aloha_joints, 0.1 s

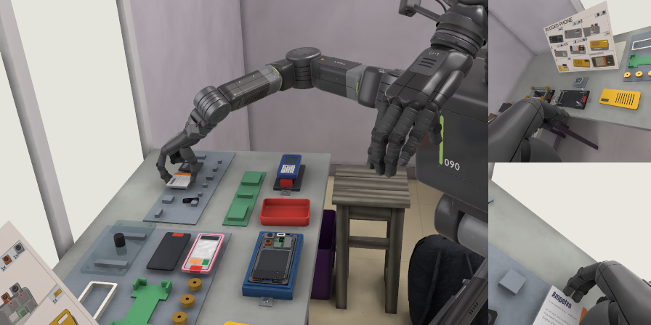R joints 114 92 -111 100 57 -66 62, 438 -595 29, 0 1 -100, 69 -72 -1, 52, tips 15 12 124, 24 79 125, 6 78 125, -10 40 62, -21 40 56. L joints 137 35 -79 110 97 -101 76, 397 95 343, 0 0 -100, -100 0 0, 96, tips 15 12 123, 21 -106 124, 4 -106 125, -13 -107 122, -28 -104 102. Torso joints 217. Base. Camera 915 527 660, -46 -77 -45, -84 54 -7
[2.383, 0.609, -1.374, 1.918, 1.689, -1.768, 1.324, 1.00, 0.015, 0.012, 0.123, 0.021, -0.106, 0.124, 0.004, -0.106, 0.125, -0.013, -0.107, 0.122, -0.028, -0.104, 0.102, 1.988, 1.603, -1.942, 1.741, 0.991, -1.154, 1.085, 0.54, 0.015, 0.012, 0.124, 0.024, 0.079, 0.125, 0.006, 0.078, 0.125, -0.010, 0.040, 0.062, -0.021, 0.040, 0.056, 0.217, 0.000, 0.000, 0.000]

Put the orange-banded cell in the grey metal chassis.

[2.383, 0.610, -1.374, 1.918, 1.689, -1.768, 1.324, 1.00, 0.015, 0.012, 0.123, 0.021, -0.106, 0.124, 0.004, -0.106, 0.125, -0.013, -0.107, 0.122, -0.028, -0.104, 0.102, 2.008, 1.609, -1.906, 1.746, 1.010, -1.201, 1.053, 0.38, 0.015, 0.023, 0.123, 0.023, 0.072, 0.125, 0.006, 0.072, 0.124, -0.010, 0.040, 0.059, -0.020, 0.039, 0.055, 0.217, 0.000, 0.000, 0.000]
